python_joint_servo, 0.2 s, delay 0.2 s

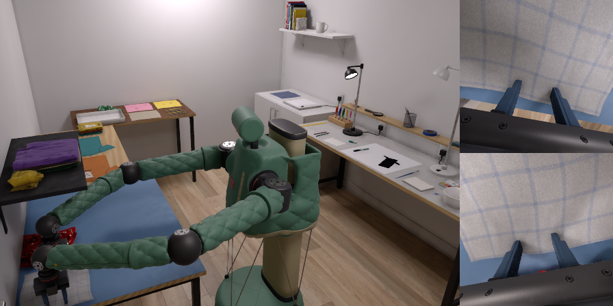R joints 88 10 -88 55 87 -89 -45, 998 29 13, 0 0 -100, 100 0 0, 50. L joints 97 29 -106 63 101 -80 -57, 1004 236 13, 0 0 -100, -100 0 0, 50. Torso joints 468. Base. Camera 838 1439 1065, -38 -84 -40, -91 41 0
right.servo_j([1.531, 0.174, -1.543, 0.961, 1.521, -1.562, -0.788])
right.gripper.move(0.050)
left.servo_j([1.688, 0.504, -1.857, 1.108, 1.764, -1.405, -0.994])
left.gripper.move(0.050)
torso.move(0.468)
base.move(0.000, 0.000, 0.000)

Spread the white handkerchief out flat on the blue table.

right.servo_j([1.529, 0.172, -1.544, 0.959, 1.520, -1.560, -0.789])
right.gripper.move(0.040)
left.servo_j([1.685, 0.503, -1.857, 1.105, 1.764, -1.403, -0.996])
left.gripper.move(0.040)
